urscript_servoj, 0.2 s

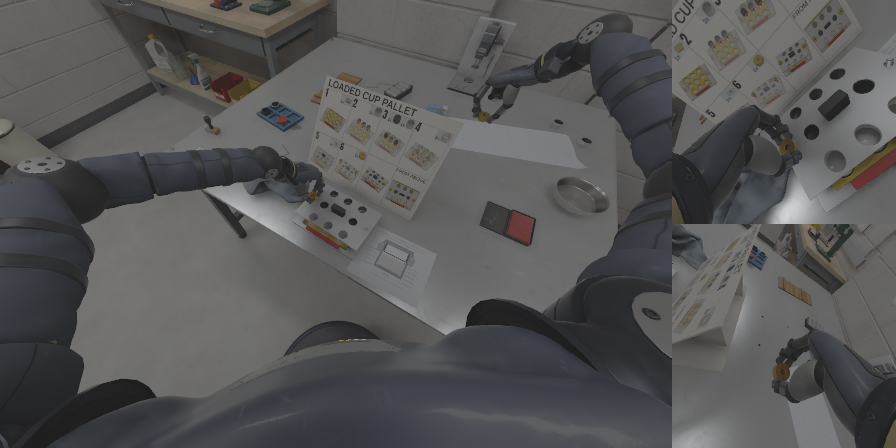R joints 74 67 -61 62 98 -69 -36, 601 -523 984, 0 0 -100, 90 43 0, 23, tips 15 27 124, 24 64 125, 6 66 125, -10 42 56, -22 41 51. L joints 82 20 -109 84 74 -31 17, 566 -25 799, 0 0 -100, -56 83 0, 20, tips 26 -29 124, 24 -65 126, 5 -62 125, -10 -43 56, -22 -42 51. Torso joints 661. Base. Camera 117 -13 1357, 50 -10 -86, -19 -98 0
servoj([1.2891, 1.1701, -1.0567, 1.0857, 1.7148, -1.2003, -0.6196]) # right
rq_move(194) # right
set_thumb([0.015, 0.027, 0.124]) # right
set_index([0.024, 0.064, 0.125]) # right
set_middle([0.006, 0.066, 0.125]) # right
set_ring([-0.010, 0.042, 0.056]) # right
set_little([-0.022, 0.041, 0.051]) # right
servoj([1.4398, 0.3573, -1.9071, 1.4594, 1.2987, -0.5434, 0.2883]) # left
rq_move(202) # left
set_thumb([0.026, -0.029, 0.124]) # left
set_index([0.024, -0.065, 0.126]) # left
set_middle([0.005, -0.062, 0.125]) # left
set_ring([-0.010, -0.043, 0.056]) # left
set_little([-0.022, -0.042, 0.051]) # left
set_torso([0.661])
set_base([0.000, 0.000, 0.0000])

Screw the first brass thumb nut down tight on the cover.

servoj([1.2893, 1.1710, -1.0565, 1.0872, 1.7148, -1.2004, -0.6189]) # right
rq_move(234) # right
set_thumb([0.016, 0.038, 0.122]) # right
set_index([0.023, 0.059, 0.124]) # right
set_middle([0.007, 0.061, 0.124]) # right
set_little([-0.021, 0.041, 0.052]) # right
servoj([1.4402, 0.3577, -1.9071, 1.4610, 1.3046, -0.5431, 0.2805]) # left
rq_move(190) # left
set_thumb([0.026, -0.026, 0.124]) # left
set_index([0.024, -0.068, 0.126]) # left
set_middle([0.005, -0.065, 0.125]) # left
set_ring([-0.010, -0.042, 0.056]) # left
set_little([-0.021, -0.041, 0.051]) # left
set_base([0.000, 0.000, 0.0002])
